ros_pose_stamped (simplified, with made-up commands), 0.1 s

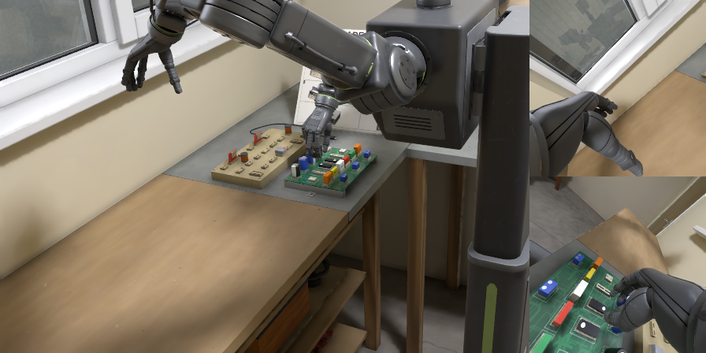R 422 -244 71, 0 0 -100, 15 99 0, 25, tips 13 22 104, 22 59 107, 5 60 106, -8 34 53, -17 33 48. L 502 266 416, 0 0 -100, -100 0 0, 81, tips 13 10 103, 18 -89 104, 3 -90 105, -11 -90 102, -24 -88 86. Base. Camera -308 1170 796, 49 -75 -44, -86 -51 -9
right_pose: {position: {x: 0.4221, y: -0.2437, z: 0.0706}, orientation: {x: 0.074, y: 0.997, z: 0.000, w: 0.001}}
right_gripper: {position: 0.0248}
right_thumb: {thumb_x: 0.0129, thumb_y: 0.0219, thumb_z: 0.1041}
right_index: {index_x: 0.0220, index_y: 0.0588, index_z: 0.1066}
right_middle: {middle_x: 0.0046, middle_y: 0.0598, middle_z: 0.1059}
right_ring: {ring_x: -0.0083, ring_y: 0.0338, ring_z: 0.0530}
right_little: {little_x: -0.0174, little_y: 0.0328, little_z: 0.0479}
left_pose: {position: {x: 0.5022, y: 0.2662, z: 0.4163}, orientation: {x: 0.707, y: -0.707, z: 0.000, w: 0.001}}
left_gripper: {position: 0.0806}
left_thumb: {thumb_x: 0.0126, thumb_y: 0.0103, thumb_z: 0.1033}
left_index: {index_x: 0.0177, index_y: -0.0890, index_z: 0.1043}
left_middle: {middle_x: 0.0034, middle_y: -0.0895, middle_z: 0.1052}
left_ring: {ring_x: -0.0106, ring_y: -0.0901, ring_z: 0.1021}
left_little: {little_x: -0.0237, little_y: -0.0879, little_z: 0.0857}
base: {forward: 0.0000, left: 0.0000, turn_left: 0.000}

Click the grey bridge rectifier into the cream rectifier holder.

right_pose: {position: {x: 0.4645, y: -0.2505, z: 0.0843}, orientation: {x: 0.288, y: 0.958, z: 0.000, w: 0.000}}
right_gripper: {position: 0.0384}
right_thumb: {thumb_x: 0.0126, thumb_y: 0.0136, thumb_z: 0.1044}
right_index: {index_x: 0.0208, index_y: 0.0648, index_z: 0.1053}
right_middle: {middle_x: 0.0046, middle_y: 0.0649, middle_z: 0.1059}
right_ring: {ring_x: -0.0083, ring_y: 0.0342, ring_z: 0.0558}
right_little: {little_x: -0.0173, little_y: 0.0330, little_z: 0.0496}
left_pose: {position: {x: 0.5024, y: 0.2661, z: 0.4161}, orientation: {x: 0.707, y: -0.707, z: 0.000, w: 0.001}}
base: {forward: 0.0000, left: 0.0001, turn_left: 0.000}
